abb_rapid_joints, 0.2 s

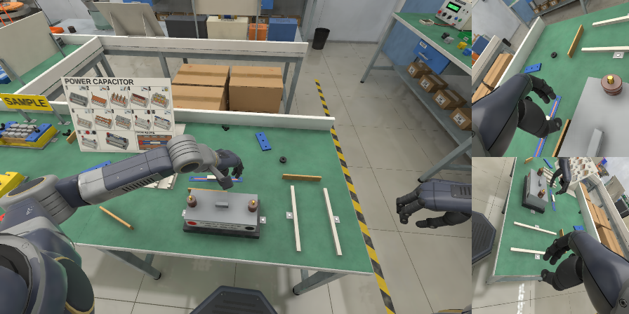R joints 100 74 -76 101 110 -91 -63, 333 -378 207, 0 0 -100, 42 91 0, 15, tips 15 32 124, 24 62 125, 6 62 125, -10 40 66, -21 39 59. L joints 47 63 -93 109 48 -62 27, 461 67 113, 1 -1 -100, -79 61 -1, 36, tips 15 -21 124, 24 -72 125, 7 -72 126, -10 -40 66, -22 -39 59. Torso joints 593. Base. Head 6 50. Camera 109 7 650, 64 7 -77, 11 -99 0
T_ROB_R: MoveAbsJ [100.2,74.2,-76.0,101.0,110.3,-90.7,-62.9], vmax, fine, tool0;
T_ROB_R: g_MoveTo 15.5;
T_ROB_R: Set_thumb [15.1,31.7,123.9];
T_ROB_R: Set_index [24.2,62.2,125.2];
T_ROB_R: Set_middle [6.0,62.1,125.0];
T_ROB_R: Set_ring [-9.8,39.8,65.9];
T_ROB_R: Set_little [-21.3,38.8,59.3];
T_ROB_L: MoveAbsJ [46.8,63.4,-92.7,108.8,47.9,-61.6,26.8], vmax, fine, tool0;
T_ROB_L: g_MoveTo 36.2;
T_ROB_L: Set_thumb [15.0,-21.1,124.3];
T_ROB_L: Set_index [24.1,-72.3,125.3];
T_ROB_L: Set_middle [6.6,-72.4,125.6];
T_ROB_L: Set_ring [-10.1,-40.3,65.8];
T_ROB_L: Set_little [-21.5,-39.4,59.1];
Set_torso [592.8];
Set_base [0.0,0.0,0.0];
Set_head [6.3,50.1];

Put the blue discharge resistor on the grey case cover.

T_ROB_R: Set_thumb [15.2,31.8,123.9];
T_ROB_R: Set_index [24.0,62.3,124.6];
T_ROB_R: Set_middle [5.9,61.7,124.6];
T_ROB_R: Set_little [-20.7,38.9,58.9];
T_ROB_L: MoveAbsJ [46.1,59.8,-92.8,106.0,35.7,-66.9,42.1], vmax, fine, tool0;
T_ROB_L: g_MoveTo 36.5;
T_ROB_L: Set_thumb [15.1,-20.6,124.3];
T_ROB_L: Set_middle [6.6,-72.9,125.5];
T_ROB_L: Set_ring [-10.1,-40.2,65.5];
T_ROB_L: Set_little [-21.3,-39.4,58.9];
Set_base [-0.2,0.2,0.0];
